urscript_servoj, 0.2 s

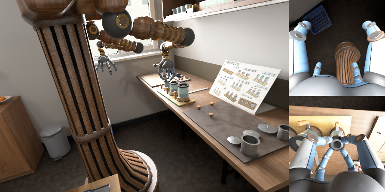R joints 0 77 -97 73 79 -79 41, 665 179 131, 0 0 -100, 83 56 0, 47, tips 0 -34 179, 32 -1 178, 0 33 178, -33 -1 178. L joints 8 68 92 122 -69 -100 56, 267 688 209, 0 0 -100, 100 7 0, 195, tips 0 110 179, 110 0 179, 0 -110 179, -110 0 179. Torso joints 393. Base. Camera -200 -908 570, 45 80 -39, 84 -52 -12
servoj([0.0066, 1.3385, -1.7008, 1.2799, 1.3777, -1.3803, 0.7149]) # right
rq_move(194) # right
set_thumb([0.000, -0.034, 0.179]) # right
set_index([0.032, -0.001, 0.178]) # right
set_middle([0.000, 0.033, 0.178]) # right
set_ring([-0.033, -0.001, 0.178]) # right
servoj([0.1364, 1.1792, 1.6094, 2.1225, -1.2075, -1.7406, 0.9817]) # left
rq_move(0) # left
set_thumb([0.000, 0.110, 0.179]) # left
set_index([0.110, 0.000, 0.179]) # left
set_middle([0.000, -0.110, 0.179]) # left
set_ring([-0.110, 0.000, 0.179]) # left
set_torso([0.393])
set_base([0.000, 0.000, 0.0000])

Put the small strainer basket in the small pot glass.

servoj([0.0062, 1.3381, -1.7008, 1.2788, 1.3779, -1.3801, 0.7144]) # right
rq_move(180) # right
set_thumb([0.000, -0.039, 0.179]) # right
set_index([0.041, -0.001, 0.178]) # right
set_middle([0.000, 0.038, 0.178]) # right
set_ring([-0.041, 0.000, 0.178]) # right
set_base([0.000, 0.000, 0.0001])
